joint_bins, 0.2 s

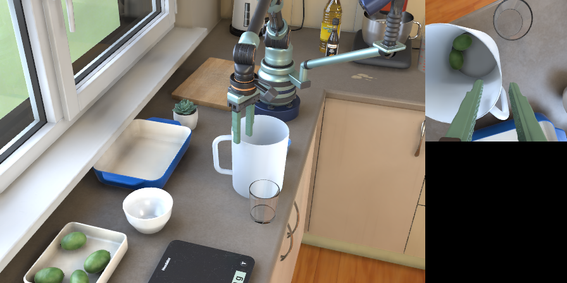R joints -47 36 69 77 118, 338 368 205, -2 -3 -100, 95 32 -3, 36. Camera 901 1353 939, -36 -75 -55, -90 44 -1

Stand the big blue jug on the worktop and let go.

128 131 130 122 128 147
